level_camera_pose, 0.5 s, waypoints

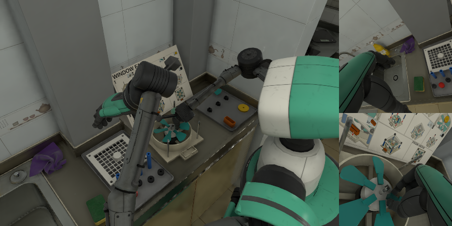R 38 864 831, 6 100 6, -20 -5 98, 2, tips 16 35 124, 16 59 126, 6 46 63, -10 43 56, -22 42 51. L -108 472 447, 0 100 0, 87 0 -49, 96, tips 15 12 123, 21 -106 124, 4 -106 125, -13 -107 122, -28 -104 102. Base. Camera 1719, 0 69 73, 100 -1 0
R510716458506600506480495598002t500500500i500500500m500500500r500500500l500500500 L473618362500600500587500451096t500500500i500500500m500500500r500500500l500500500 B500500500

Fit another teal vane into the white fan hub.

R510716456508600503517496598000t501508498i502491497m500499500r500499500
